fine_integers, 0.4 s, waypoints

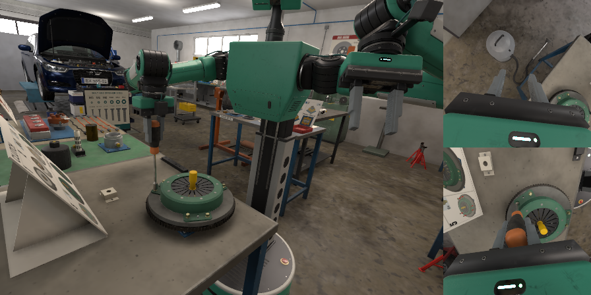R 582 -65 240, 0 -1 -100, -100 0 0, 29. L 502 456 384, 43 21 -88, 42 -91 0, 45. Base. Camera 948 489 445, -74 -59 -33, -64 76 9
58161,-6460,23991,22228,-22143,76,2906,50246,45562,38408,-28701,-6374,-7325,4510,0,0,0

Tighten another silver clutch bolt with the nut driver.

58260,-6439,24817,25049,-18824,170,34,50225,45557,38421,-28699,-6374,-7329,4510,-7,-18,3
